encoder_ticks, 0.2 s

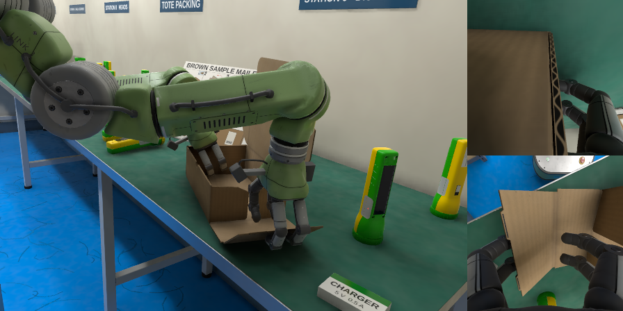R joints 10 -8 40 69 142 128 35, 478 -238 39, 0 14 -99, 0 99 14, 47, tips 18 -31 130, 18 31 131, -18 31 131, -18 -31 131. L joints -12 -16 16 99 149 89 76, 478 134 12, 42 -1 -91, 0 100 -1, 6, tips 18 11 126, 18 -11 125, -18 -12 127, -18 11 127. Torso joints 769. Base. Camera 222 -737 355, 31 90 -31, 95 -30 7
2167,1959,2502,2834,3664,3506,2450,47,18,-31,130,18,31,131,-18,31,131,-18,-31,131,1913,1870,2225,3180,3743,3062,2910,6,18,11,126,18,-11,125,-18,-12,127,-18,11,127,769,0,0,2048

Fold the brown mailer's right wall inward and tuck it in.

2125,1932,2575,2853,3596,3614,2429,47,18,-31,130,18,31,131,-18,31,131,-18,-30,131,1912,1867,2216,3178,3750,3030,2924,0,18,10,125,18,-4,121,-18,-12,127,-18,10,126,768,0,0,2048
